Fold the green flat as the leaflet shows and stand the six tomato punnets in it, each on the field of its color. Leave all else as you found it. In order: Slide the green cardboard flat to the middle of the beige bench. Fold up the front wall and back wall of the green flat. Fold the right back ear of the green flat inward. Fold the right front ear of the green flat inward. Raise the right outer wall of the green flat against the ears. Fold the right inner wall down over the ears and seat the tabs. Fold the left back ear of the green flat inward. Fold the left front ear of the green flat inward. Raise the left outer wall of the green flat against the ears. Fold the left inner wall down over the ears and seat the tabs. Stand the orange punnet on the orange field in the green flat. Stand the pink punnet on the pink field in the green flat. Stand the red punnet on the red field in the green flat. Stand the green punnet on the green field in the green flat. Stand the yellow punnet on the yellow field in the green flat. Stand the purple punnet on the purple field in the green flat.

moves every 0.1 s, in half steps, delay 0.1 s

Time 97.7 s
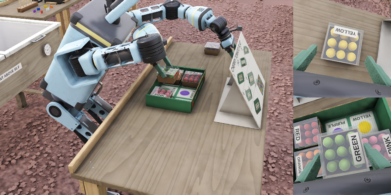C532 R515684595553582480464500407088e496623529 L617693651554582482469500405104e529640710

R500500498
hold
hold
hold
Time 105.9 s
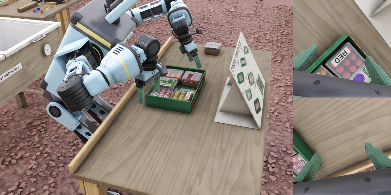C532 R493669516500600500442500419095e431638475 L555685622537593499527488404102e529627699

L544502601496470511500e476514575
L543502599496470511500e476516565
L543500599496470511503e475514559
L541500599494470512500e473510553
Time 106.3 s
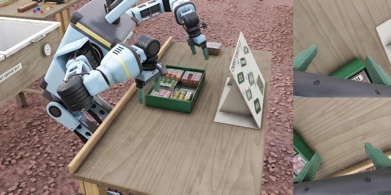C532 R493669516500600500442500419095e431638475 L565685644528596502548488413102e524630716

L544500601494470512500
L544500601497472513500
L543500599497472513500
L543502599496470511500
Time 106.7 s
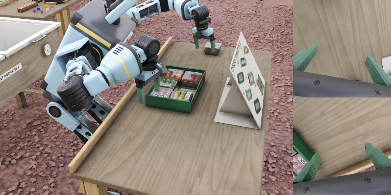C532 R493669516500600500442500419095e431638475 L574685666518598503568490427105e519633726

L544502601496470511500
L544504601494470512500e492506512
L542512595494470512500e498502502
L538534586496470511500e503514497
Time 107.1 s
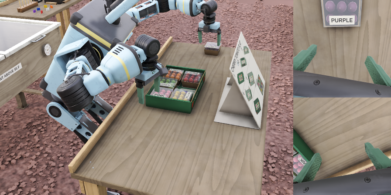C532 R493669516500600500442500419095e431638475 L584686688508600502583495445105e516636731

L530552569496474511500
L517538539497484507500
hold
hold
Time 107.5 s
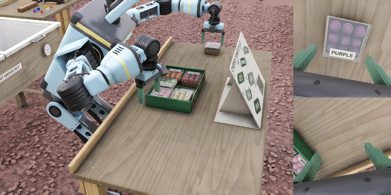C532 R493669516500600500442500419095e431638475 L590694703499600499592500461105e518639729

hold
hold
hold
L506508515500496500500
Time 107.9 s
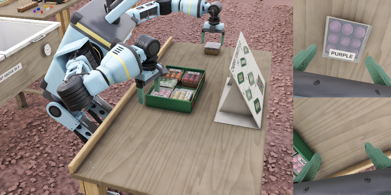C532 R493669516500600500442500419095e431638475 L590694703500600500592500461105e518639729

L512516526500494500494
L512530524
L507538515
L502526508
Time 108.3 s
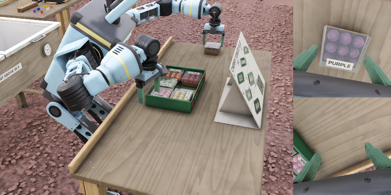C532 R493669516500600500442500419095e431638475 L592698708500600500593500463099e518641729

hold
L500500500
L500500500500500500486
hold
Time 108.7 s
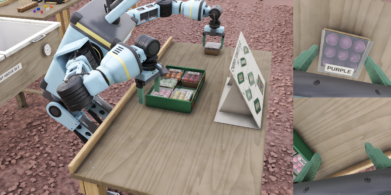C532 R493669516500600500442500419095e431638475 L593701708500600500593500463099e518643729

hold
hold
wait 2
L497480497
L493456487
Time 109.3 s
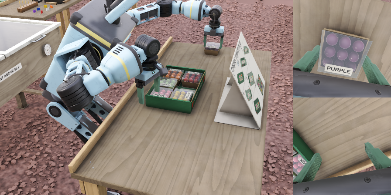C532 R493669516500600500442500419095e431638475 L593701708500600500593500463088e518643729

L485440462
L473438436
L466444422
L462454416e500472492
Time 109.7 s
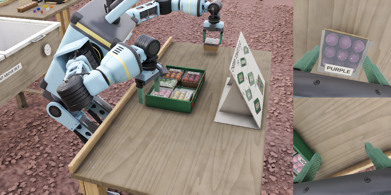C532 R493669516500600500442500419095e431638475 L589689700500600500593500463088e517638729

L461464412500498500500
L461474409
L460484407500500500500
L458492407
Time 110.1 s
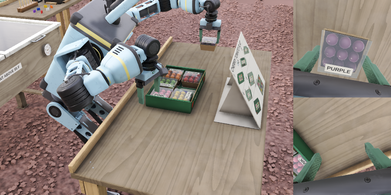C532 R493669516500600500442500419095e431638475 L581681681500600500593500464088e518633727

L458494407e516486470
L459498409e518484463
L458500407e519486459
L458500407
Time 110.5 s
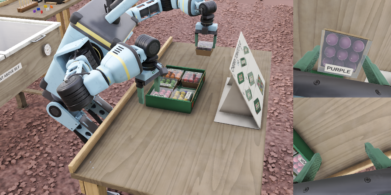C532 R493669516500600500442500419095e431638475 L571680661500600500593500464088e522631720

L460498407
L460500407
L458498407
L458498407500498500500e516484435
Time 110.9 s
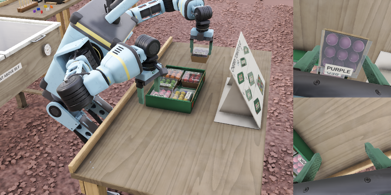C532 R493669516500600500442500419095e431638475 L562680640500600500593500464088e527629708

L458500407
L460498407
L460498407
L460500407
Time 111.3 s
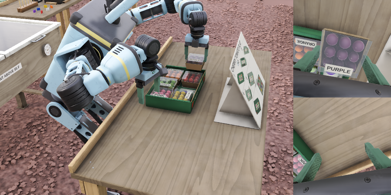C532 R493669516500600500442500419095e431638475 L553680619500600500594500465088e530626693

L458500407e500492420
L458502407e495492417
L461508409e493500415
L462514414e492508420
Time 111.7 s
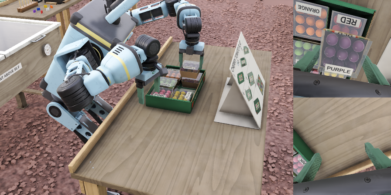C532 R493669516500600500442500419095e431638475 L544681598500600500594500465088e530625674

L476510448e493504452
hold
hold
hold
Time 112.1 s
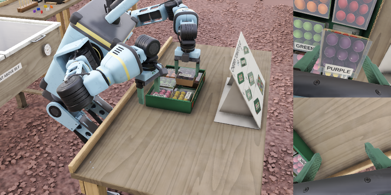C532 R493669516500600500442500419095e431638475 L538683586500600500594500465088e529626663

hold
hold
L500530500
L500558500
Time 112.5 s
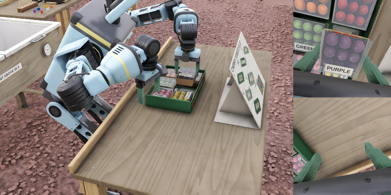C532 R493669516500600500442500419095e431638475 L538683587500600500594500465088e529626663

L500562500
L500550500
L498538500
L500526500
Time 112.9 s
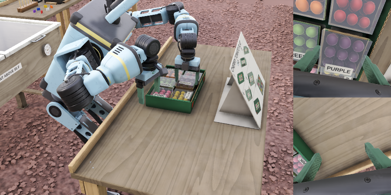C532 R493669516500600500442500419095e431638475 L539695587500600500594500465088e531632663

L500518500
L500512500500500500507
hold
hold
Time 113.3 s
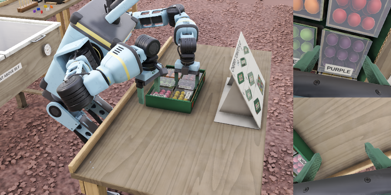C532 R493669516500600500442500419095e431638475 L539700587500600500594500465090e531635663

L500500500
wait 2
L500468500
L501434506
L505422530500510500500
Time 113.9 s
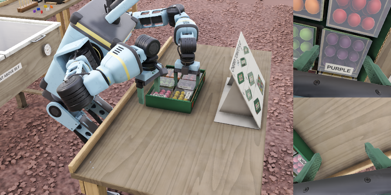C532 R493669516500600500442500419095e431638475 L539697587500600500594500465095e531634663

L509430555500522500500
L514446579500526500500e501472578
L515464591500526500500e500480588
L514476595500526502500e497490593
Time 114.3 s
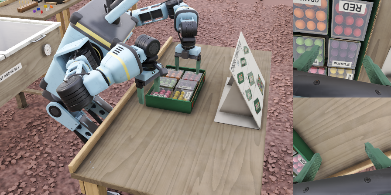C532 R493669516500600500442500419095e431638475 L540682598501600500588499453095e531626674

L514480597500526502500
L515482599500526500500
L515482599500526500500
L516482597502524502500
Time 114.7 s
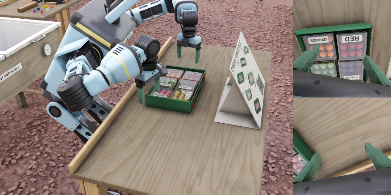C532 R493669516500600500442500419095e431638475 L544677619500600499577499436095e529625695

L516482597502524502500e474504582
L516482597500526500500e467500581
L514482597500526500500
L514482597500526500500
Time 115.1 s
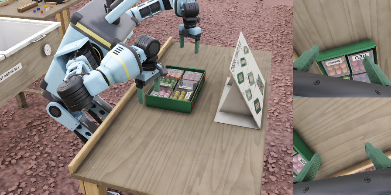C532 R493669516500600500442500419095e431638475 L547673641500600500563500422095e524627714

L516484597500526500500
L516482597502526500500
L515484591502524502500
L509490555500514502500
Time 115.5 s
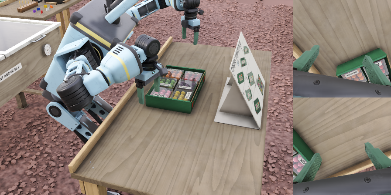C532 R493669516500600500442500419095e431638475 L550669663500600499546499411095e515630730

L502498518
hold
L500500498502500500500
hold
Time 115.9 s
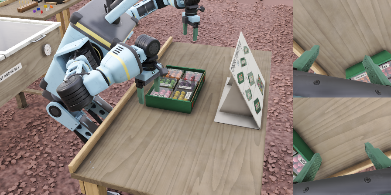C532 R493669516500600500442500419095e431638475 L551668670499600499541500409095e512631734

hold
hold
hold
hold
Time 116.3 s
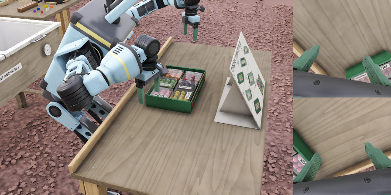C532 R493669516500600500442500419095e431638475 L551668670500600500541500409095e512631734

hold
hold
hold
hold
